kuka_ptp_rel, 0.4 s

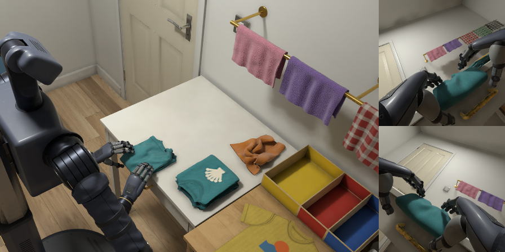R joints 13 42 -86 100 -101 -63 129, 383 -66 796, 79 38 -47, 43 21 88, 86, tips 15 -4 125, 21 97 126, 4 97 125, -13 97 122, -27 98 105. L joints 12 39 -85 99 -100 -63 127, 383 54 794, 80 -37 -47, -43 20 -88, 85, tips 15 3 124, 21 -97 125, 4 -97 125, -12 -98 122, -28 -98 106. Torso joints 717. Base. Camera -176 -965 2095, 48 54 -69, 78 -62 6

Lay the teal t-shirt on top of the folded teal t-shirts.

R: PTP_REL {A1 0.84, A2 -0.93, A3 0.54, A4 -0.86, A5 0.70, A6 0.98, A7 0.08}
R: GRIP(85.5)
L: PTP_REL {A1 0.83, A2 -0.87, A3 0.53, A4 -0.87, A5 0.67, A6 0.94, A7 0.13}
L: GRIP(85.6)
